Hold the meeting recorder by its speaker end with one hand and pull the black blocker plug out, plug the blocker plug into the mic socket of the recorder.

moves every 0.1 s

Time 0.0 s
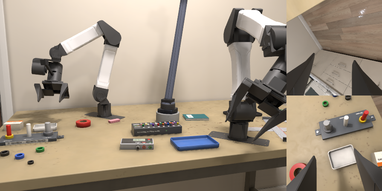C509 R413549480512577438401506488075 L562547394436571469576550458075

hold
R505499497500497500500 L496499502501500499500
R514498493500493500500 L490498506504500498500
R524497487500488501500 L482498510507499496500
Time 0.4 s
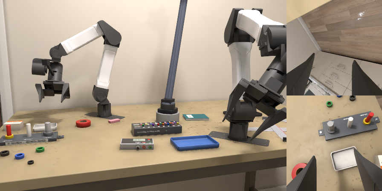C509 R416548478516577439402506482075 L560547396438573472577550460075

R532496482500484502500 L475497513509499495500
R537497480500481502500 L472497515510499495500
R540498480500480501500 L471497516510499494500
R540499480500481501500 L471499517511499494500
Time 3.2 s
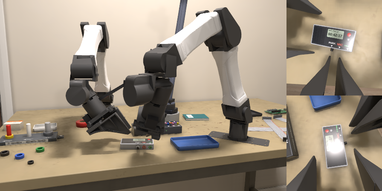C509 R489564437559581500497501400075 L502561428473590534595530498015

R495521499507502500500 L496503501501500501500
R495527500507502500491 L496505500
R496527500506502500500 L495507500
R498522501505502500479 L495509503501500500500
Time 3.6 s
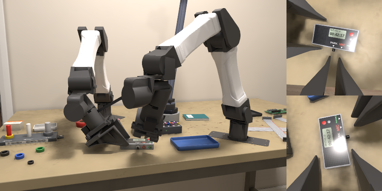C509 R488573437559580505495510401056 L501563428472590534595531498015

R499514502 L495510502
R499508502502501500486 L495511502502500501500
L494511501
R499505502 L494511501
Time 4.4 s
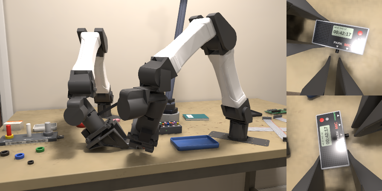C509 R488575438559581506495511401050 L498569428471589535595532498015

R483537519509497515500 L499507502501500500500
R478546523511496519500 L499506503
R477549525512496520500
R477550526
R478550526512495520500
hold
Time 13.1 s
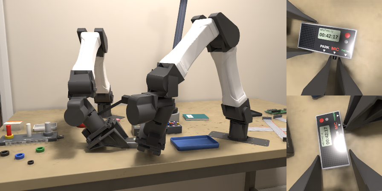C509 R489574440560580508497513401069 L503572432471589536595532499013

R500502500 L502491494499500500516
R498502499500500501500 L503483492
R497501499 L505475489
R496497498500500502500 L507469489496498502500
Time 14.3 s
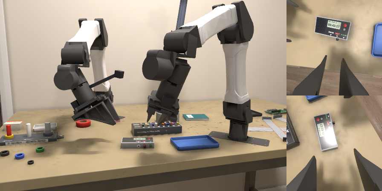C509 R479555437550587496489501401075 L509551426464591520593537500029

hold
hold
hold
hold
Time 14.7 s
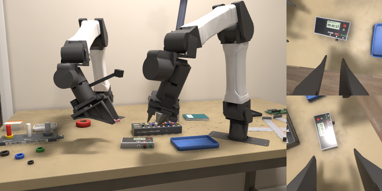C509 R479555437550587496489501401075 L509551426464591520593537500029

hold
hold
hold
hold
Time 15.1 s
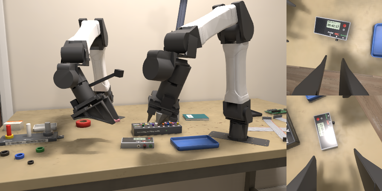C509 R479555437550587496489501401075 L509551426464591520593537500029

hold
hold
hold
hold
hold
hold
hold
hold
L500498499
done
